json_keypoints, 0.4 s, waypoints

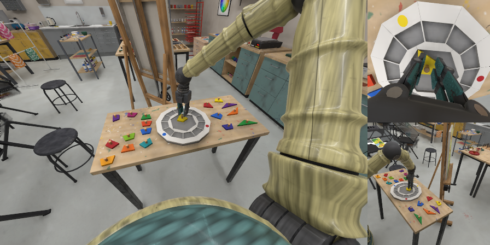R 705 -248 866, 0 1 -100, -74 -67 0, 24. Base. Head -21 43. Camera 127 -30 1349, 68 -26 -68, -36 -93 0
{"arm": {"points": [705.3, -249.2, 985.5, 721.3, -233.1, 865.6, 688.6, -262.8, 865.4]}, "base": [0.0, 0.0, 0.000], "head": [-0.366, 0.751]}

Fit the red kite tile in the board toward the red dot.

{"arm": {"points": [723.8, -295.7, 1004.7, 743.9, -275.6, 884.8, 702.3, -313.3, 884.6]}, "base": [-0.2, 0.0, 0.000], "head": [-0.365, 0.751]}
